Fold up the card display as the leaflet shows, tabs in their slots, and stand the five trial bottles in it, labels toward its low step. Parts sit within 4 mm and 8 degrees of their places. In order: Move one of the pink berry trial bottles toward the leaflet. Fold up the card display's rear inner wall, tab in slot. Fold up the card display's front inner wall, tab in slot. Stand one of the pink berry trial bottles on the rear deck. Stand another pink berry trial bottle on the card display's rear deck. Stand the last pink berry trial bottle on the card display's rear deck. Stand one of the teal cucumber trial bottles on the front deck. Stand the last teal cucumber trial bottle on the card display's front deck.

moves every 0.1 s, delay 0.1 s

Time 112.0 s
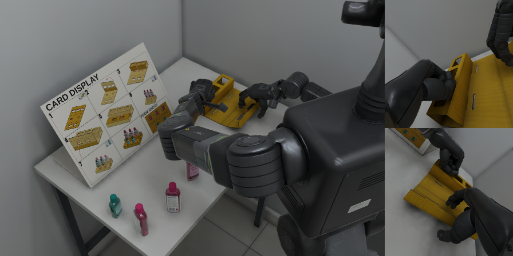C546 R556762524486599510420483558060t515509624i524584625m506584625r491540566l479539559e643724459 L516761540513587547482549415000t534431597i521455562m506460564r490463558l478463555e494698429

R499503512506499509500
R495504514505500507500 Lt500517513
R489501514
R488496511
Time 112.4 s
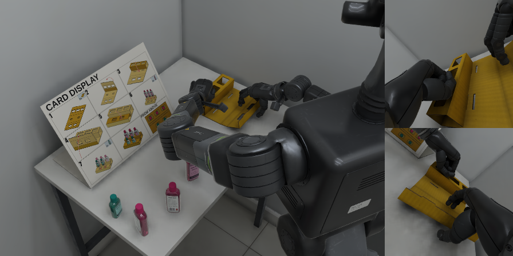C546 R555763527478596515422473556060t515509624i524584625m506584625r491540566l479539559e645724459 L516761540513587547482549415000t534431597i521455562m506460564r490463558l478463555e494698429

R491492508
R490486509 Lt499517513
R485479513
R479477517501500501500
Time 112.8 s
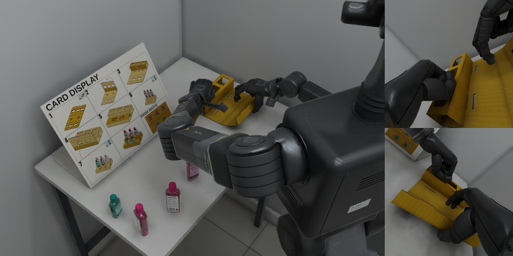C546 R551760530478596516422473556060t515509624i524584625m506584625r491540566l479539559e641723461 L516761540513587547482549415000t534431597i521455562m506460564r490463558l478463555e494698429

R475478519502500502500
R474485520 Lt499518513
R475493520501500502500
R478501518t500505500
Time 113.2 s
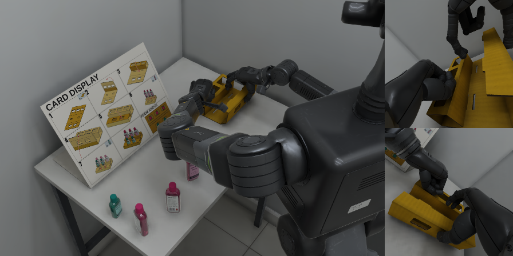C546 R542751537476596517422470556064t515506624i524584625m506584625r491540566l479539559e632719467 L516761540513587547482549415000t534431597i521455562m506460564r490463558l478463555e494698429

R481506516t501507500
R486509513t501509500
R490510509t501510500
R494508506t501510500
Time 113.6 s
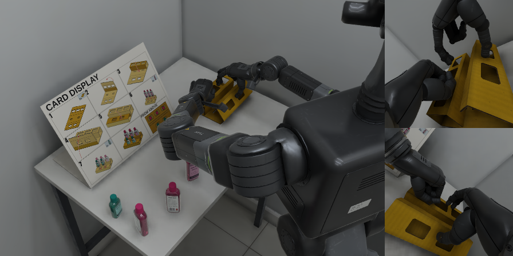C546 R534752542475595518423469556064t515505624i524584625m506584625r491540566l479539559e623715470 L516761540513587548482549415000t534431597i521455562m506460564r490463558l478463555e494698429

hold
Rt501508501
hold
hold
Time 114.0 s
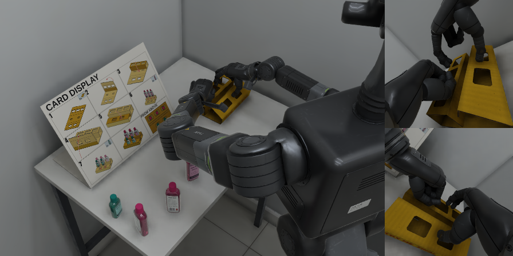C546 R533753543475595518423469556060t515509624i524584625m506584625r491540566l479539559e622714471 L516761540513587548482549415000t534431597i521455562m506460564r490463558l478463555e494698429

hold
Lt500519513
Rt501504500
hold
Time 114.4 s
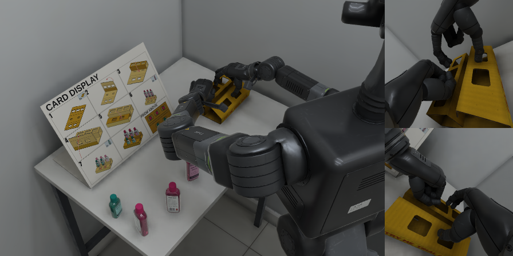C546 R533753543475595518423469556058t515511625i524584625m506584625r491540566l479539559e622714471 L516761540513587548482549415000t534431597i521455562m506460564r490463558l478463555e494698429

R500505502t501503499
R500507502
R500509502
R500510502t501501500 Lt499519514
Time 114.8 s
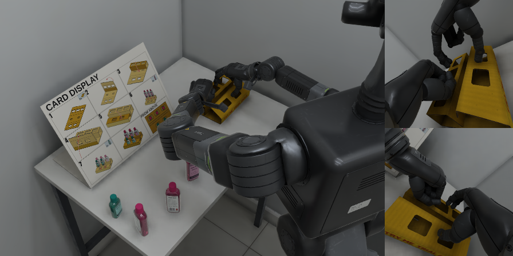C546 R533753543475595518423469556057t515512624i524584625m506584625r491540566l479539559e621714471 L516761540513587547482549415000t534431597i521455562m506460564r490463558l478463555e494698429

R500510501
R500511501t501498500
R501511501t501497501
R501510501t501495501
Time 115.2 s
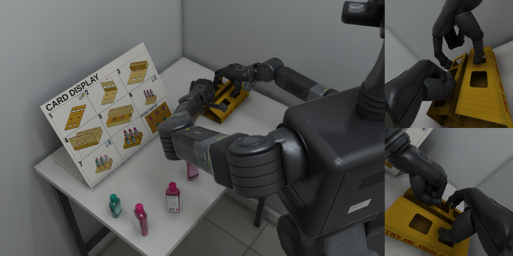C546 R532754543475595518423469555055t515514624i524584625m506584625r491540566l479539559e621714471 L516761540513587548482549415000t534431597i521455562m506460564r490463558l478463555e494698429

Rt501494501
Rt501492500
Rt501492500
Rt501491500
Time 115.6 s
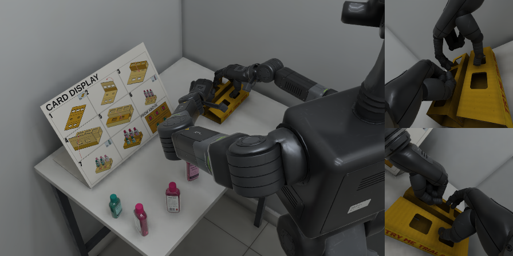C546 R532755543475595518423469555055t515514624i524584625m506584625r491540566l479539559e621714471 L516761540513587548482549415000t534431597i521455562m506460564r490463558l478463555e494698429

R502509500t501491500
R503511500
R503512500t501492500
R503513500 Lt499520514
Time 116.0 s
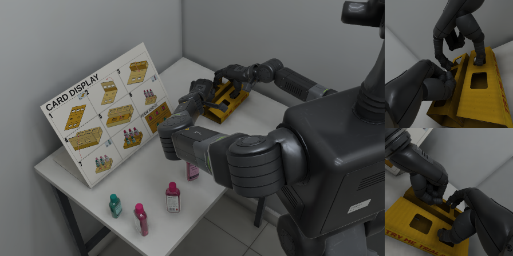C546 R532755543474595518423469555059t515510624i524584625m506584625r491540566l479539559e621714471 L516761540513587548482549415000t534431597i521455562m506460564r490463558l478463555e495698429

R503512500
hold
Rt500492501
hold
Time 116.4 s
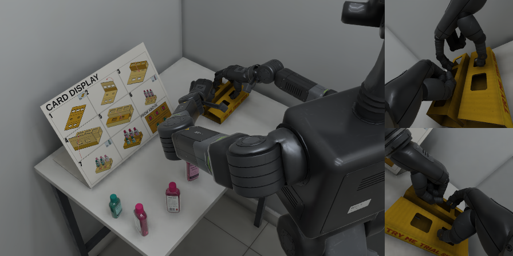C546 R532755543474595518423469555059t516510624i524584625m506584625r491540566l479539559e621714471 L516761540513587548482549415000t534431597i521455562m506460564r490463558l478463555e495698429

hold
hold
hold
Rt499491499
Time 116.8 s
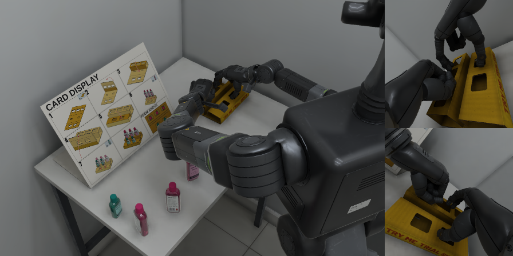C546 R532755543474595518423469555059t516510625i524584625m506584625r491540566l479539559e621714471 L516761540513587548482549415000t534431597i521455562m506460564r490463558l478463555e495698429

hold
R504511499
R505511499t499491499
R506511499t500490499
R505511499
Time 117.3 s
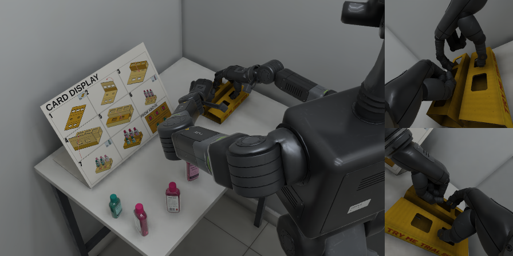C546 R532756543474595518423469555058t515511625i524584625m506584625r491540566l479539559e621714470 L516761540513587548482549415000t534431597i521455562m506460564r490463558l478463555e495698429

R505511499
Rt500489500
Rt500488500 Lt500520514
hold
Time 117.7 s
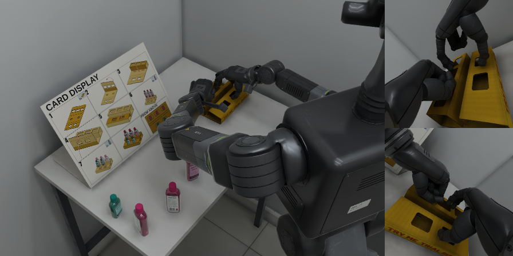C546 R533756542474595518423468555058t515511624i524584625m506584625r491540566l479539559e622715470 L517761540513587548482549415000t534431597i521455562m506460564r490463558l478463555e495698429

hold
hold
hold
hold
